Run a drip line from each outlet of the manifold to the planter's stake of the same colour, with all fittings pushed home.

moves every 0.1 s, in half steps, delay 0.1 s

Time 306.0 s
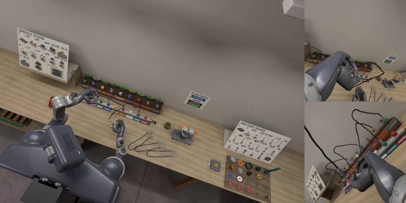C558 R479832394425491566566500575012t518528607i517566608m506543574r490540566l479539559e468831271 L456761400584554497497499400001t517466606i519444608m506455563r489457556l478458551e389807381

R498496502492494497500
R496490501487490494500i500503500
R493488503482488489500
R491486505480486488500
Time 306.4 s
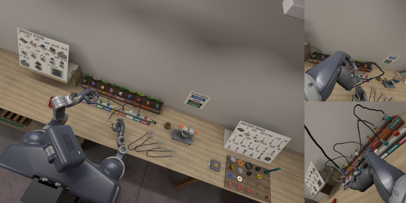C558 R478831394421499562562504579018t517524607i517570608m506544574r490540566l479539559e470832271 L456761400584554497497499400001t517466606i519444608m506455563r489457556l478458551e389807381

R493484507478484488500
R489482506476484488500
R487480506473486489500
R483476505473488489500
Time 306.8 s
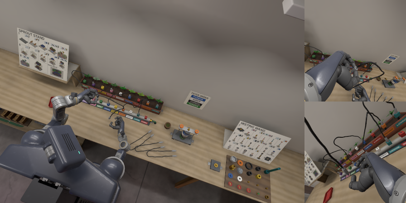C558 R475827396415519549552514584018t517524607i517570608m506544574r490540566l479539559e480835277 L456761400584554497497499400001t517466606i519444608m506455563r489457556l478458551e389807381

R481474505477490490500
R481480505485494493500
R483486503490496496500
R492492501496498497500
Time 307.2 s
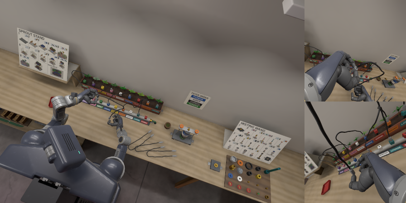C558 R472824397414529542549522584018t517524607i517570608m506544574r490540566l479539559e487837282 L456761400584554497497499400001t517466606i519444608m506455563r489457556l478458551e389807381

R498496500
hold
hold
R491500503500500502500t500504500i500496500
R484500507t501505500i500495500
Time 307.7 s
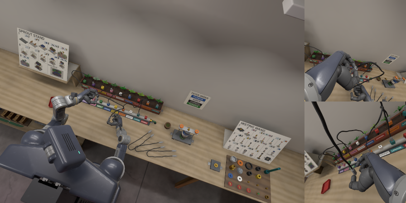C558 R471823397414530541549522585018t517524607i517570608m506544574r490540566l479539559e489837284 L456760400584554497497499400001t517466606i519444608m506455563r489457556l478458551e389807381

R489500504502500502500i501495500
R496500499i501495500
Rt500501500i500495500
Rt500502500i500495500
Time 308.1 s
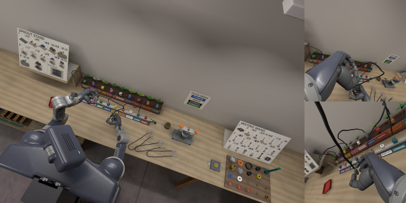C558 R469824399414529542548523585009t518529607i518563608m506544574r490540566l479539559e489837284 L456761400584554497497499400001t517466606i519444608m506455563r489457556l478458551e389807381

Rt500503500i501495500
Rt500503500i501495500
Rt500504500i501495500 Lt503485492
Rt500502498i500497498
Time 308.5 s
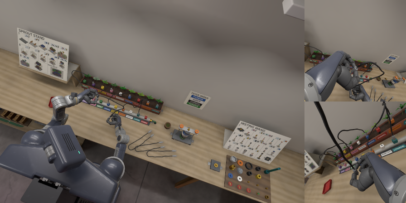C558 R469824399414529542548523585004t517532607i519558608m506544574r490540566l479539559e489837284 L456761400584554497497499400001t517466606i519444608m506455563r489457556l478458551e389807381

Rt501508495i501492494m500500497r500501498l500501498
Rt502515491i503486490r500500497
Rt502516491i503485490m500500497l501500497
Rt502516492i504483490m500500497r500500497l501501498
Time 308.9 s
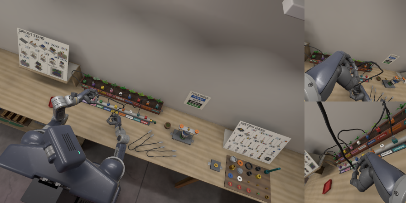C558 R469824399414529542548523585002t518534605i518557607m507544572r490540564l479539558e489837284 L456761400584554497497499400001t518466606i519444608m506455563r489457556l478458551e389807381

Rm500500497r500500497l501501498 B500495500
Rm500500497r500500497l500500498 B500484500
Rm500500497r500500497l500500498 B500469500
B500457499
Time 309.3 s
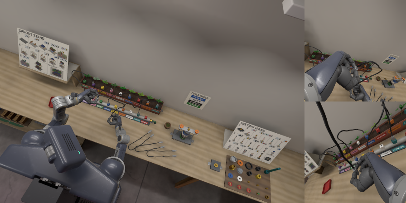C558 R472824398414529541548523585001t518534606i518557608m507544568r491540560l479540554e496837282 L459761399585553497497499400001t518466606i519444608m506455563r489457556l478458551e396807380

Ri504483489m500500497r499501497l500501498 B500448499
B500442499
Rm500500497l500501498 B500440499
B501444499
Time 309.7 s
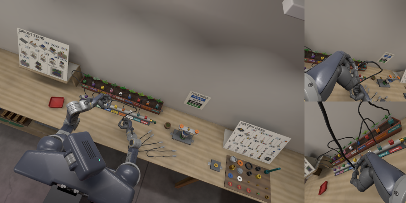C558 R494824391414529542549523584001t518534606i518557608m507544565r490541558l479541552e513837277 L481760392584554497497499400001t518466606i519444608m506455563r489457556l478458551e413807375

Rm500501498r500501499l500501499 B501450500
B500460500
B500472499
Ri504483488r500502499 B500486499
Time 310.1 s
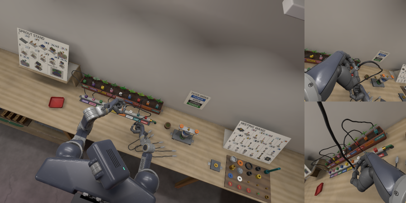C558 R517824384414528542549523584002t518534606i518557608m507545562r490542556l478542551e537837270 L505761385584554497497499400001t518466606i519444608m506455563r489457556l478458551e437807367

R490498500
L490500500
hold
hold
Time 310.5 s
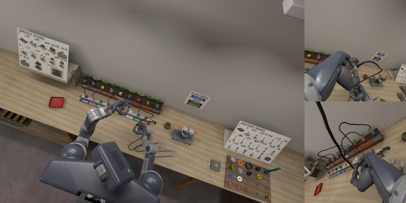C558 R517823384414529542549523584002t518534606i518557608m507545562r490543556l478542551e538837269 L505761385584554497497499400001t518466606i519444608m506455563r489457556l478458551e438807367

hold
hold
hold
hold
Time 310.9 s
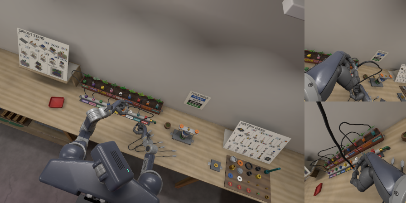C558 R518823384414529542549523584002t518534606i518557608m507545562r490543556l478542551e538837269 L506761385584554497497499400001t518466606i519444608m506455563r489457556l478458551e438807367

hold
hold
hold
hold
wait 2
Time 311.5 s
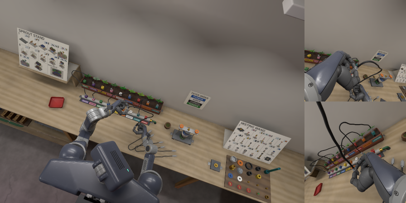C558 R518823384414529542549523584002t518534606i518557608m507545562r490543556l478542551e538837269 L506761385584554497497499400001t518466606i519444608m506455563r489457556l478458551e438807367

hold
R504502503500502498500 L503506509500498500500t502485493i505519486
R506506509503506496500 L508514524500496500500
R511510520503510494500 L514526545500490498500
R517516529504512490500 L519536564501486496500
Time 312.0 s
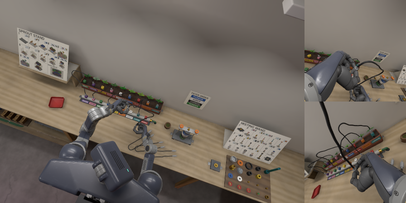C558 R519825386416530545552521583002t518534606i518557608m507545562r490543556l478542551e538837269 L507763389584554499499499400001t518466606i518444608m506455563r489457556l478458551e438809366

R522520538504516489500 L523540575503484496500
R525520545504520489500 L525540579503482494500
R524520547504520489500t501515493 L526540584503482492500
R525518545504518489500 L527540586503480492500e505516483
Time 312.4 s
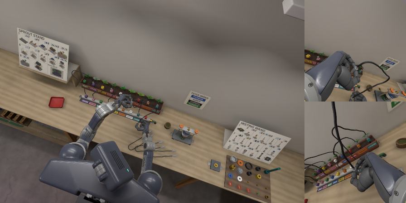C558 R525829396425535556563514576002t518534606i518557608m507545562r490543556l478542551e541837273 L512772407586551510511500401001t518466606i518444608m506455563r489457556l478458551e439816360

R525514543504518490500 L527540588503480492500
R525512541504518490500 L525540588503480492500
R524510539501516492500 L525538586504480490500
R524508539501516492500 L526538584504482490500
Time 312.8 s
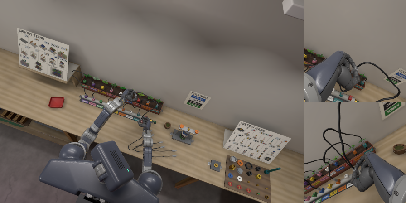C558 R531833406436539566573507568002t518534606i518557608m507545562r490543556l478542551e546837279 L518781427586546523525501403001t518466606i518444608m506455563r489457556l478458551e441818357

R524508537503518492500 L524542583504480490500
R520506534503518492500 L522546581506478489500
R521506530503516492500 L523552575506478489500e525500498
R519508528503516494500 L521560567506480489500e525500498
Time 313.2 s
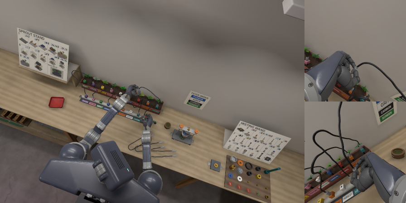C558 R537835416448541575582501557002t518534606i518557608m507545562r490543556l478542551e549836287 L525792448584538538541502409001t518466606i518444608m506455563r489457556l478458551e448818356

R518510525503518494500i504483487 L514568547505486493500e520506489
R517514521503518494500 L507578528503492494500e513512482
R515518517503516496500 L502586513e506516477
R512524514503514496500 L500588502500498498500e504518476
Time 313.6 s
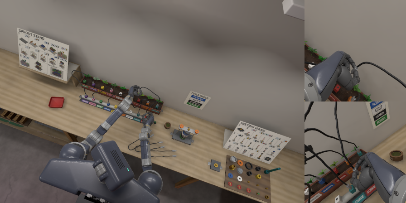C558 R541839421459541581589497546002t518534606i519557608m507545562r490543556l478542551e549835291 L527810456583534544546503411001t518466606i518444608m506455563r489457556l478458551e450821353

R508528510503512496500 L498586498e504518476
R507530505500510498500 L498584498e508514479
R504528503 L500572498e509510483
R502524500500502498500 L500556498
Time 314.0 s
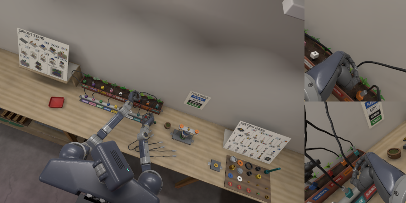C558 R543845423466542584592495540002t518534606i519557608m507545562r490543556l478542551e548835293 L527828456583533545547502412001t518466606i518444608m506455563r489457556l478458551e451824347

R502516500 L498538498
R500508498 L498520498
R500502498 L498508498
hold
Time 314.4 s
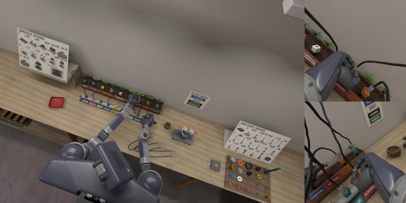C558 R543848423466542584592495539002t518534606i519557608m507545562r490543556l478542551e547835293 L527834456583534545547502412001t518466606i518444608m506455563r489457556l478458551e453825346

hold
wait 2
L498496500500500500500
R498496498
L496496499
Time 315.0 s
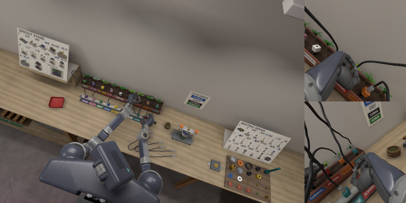C558 R543848423466542584592495539002t518534606i519557608m507545562r490543556l478542551e547835293 L527834456583534545547502412001t518466606i518444608m506455563r489457556l478458551e453825346

hold
hold
hold
R500506500501500504500t502517492i505481484 L500504498t502483492i505520484
R500512500i505480484 L500510500502500502500t502482491i505521483
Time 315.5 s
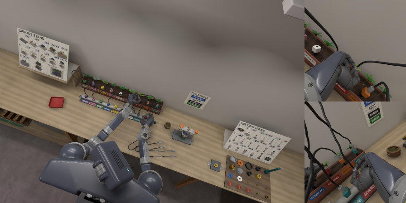C558 R543848423466541584592495539002t518534606i519557608m507545562r490543556l478542551e547835293 L527834456583534545547502412001t518466606i518444608m506455563r489457556l478458551e453825346

R500512500500500502500 L500510500
R500510500 L498510498
R498512500 L498514498502500500500
R498518498500500498500 L498522498504500501500
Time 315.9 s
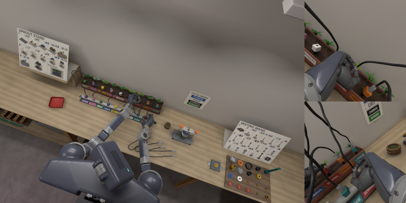C558 R543851424465541584592497539002t518534606i519556608m507545562r490543556l478542551e547835293 L527837457582535545547503412001t518466606i519444608m506455563r489457556l478458551e454825345

R498524498501500496500 L498528498504500501500
R498532498499500494500 L496536497504498501500
R498536498 L496538501506498501500
R498542498497502495500 L498550498
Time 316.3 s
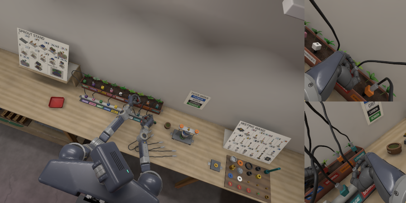C558 R543853424466540585591492540001t519534605i519556607m507545562r490543556l478542551e547835294 L527838457582531548548508413001t519466605i519444608m506455563r489457556l478458551e460825342

R498540498t501519490i504482488 L499550494t500481489i504519487
R499534496496500499500
hold
L497528493
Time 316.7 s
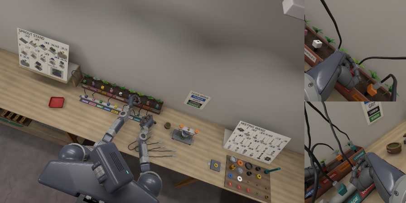C558 R543855424467541585591491539001t520535605i519557607m507545562r490543556l478542551e547835294 L527841457582531548548510413001t522465604i519444607m506455563r489457556l478458551e464825340

hold
L497528493496502501500
hold
hold
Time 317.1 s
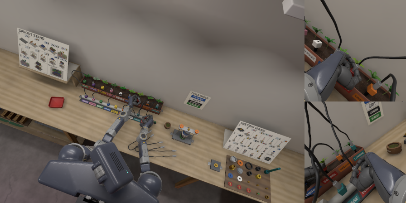C558 R543855424467541585591491539000t521535605i519557607m507545562r490543556l478542551e547835294 L527841457582531548547510412001t522465604i519444607m506455563r489457556l478458551e464825340

R498508498498500502500 L496508497498500502500
R500494498500500500500 L498492498500500500500
R500492500502500500500 L498492498
L498492498
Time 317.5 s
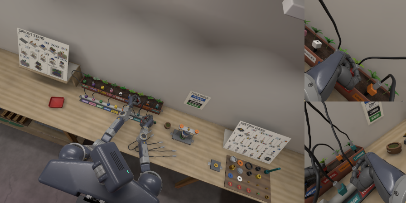C558 R543854424467541585591491540001t519535605i518557608m507545562r490543556l478542551e547836293 L527841457582531548547509412001t521465605i519444608m506455563r489457556l478458551e461826341

hold
hold
Rt501514492i503485491 L500496498t500486493i503516491
R500498498t500505498i501494498 L498498498500500500500t500495498i501506497
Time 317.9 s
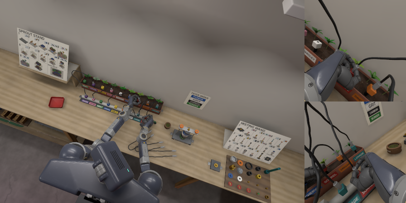C558 R543854424467540585591491539001t519535605i518557608m507545562r490543556l478542551e547835293 L527841457582531548548509413001t520465605i518443608m506455563r489457556l478458551e461826341

Rt500499500i500501500 Lt500501500i500499500
Rt500498500i500502500 Lt500502500i500499500
R501500496t500497500i500503499 L498500498t500503499i500498499
R501500492t500496501i499503499 L493498495t500504500i500497499
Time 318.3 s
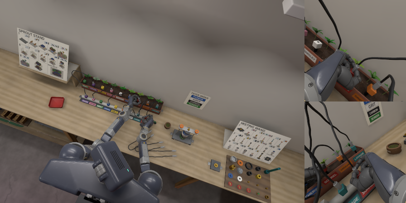C558 R543854424467540586591491539005t519533606i518560609m507545562r490543556l478542551e547835292 L527841457582531548548509413004t521467605i518441609m506455563r489457556l478458551e460826341

R505498483t499493501i499507499m500499505r500498504l501498502 L483494491t498507502i499492499m500501505r500502504l500502504
R508494475t499497500i499505500m500499506l500499503 L476488488t497504501m500502507r500501504l500501503
R509494471m500500506r500498507l501498505 L484478489t497501500i499496500m500501507r500502507l501502506
R508492469m500500506r500500504l500499503 L493464495m500500506l501500503
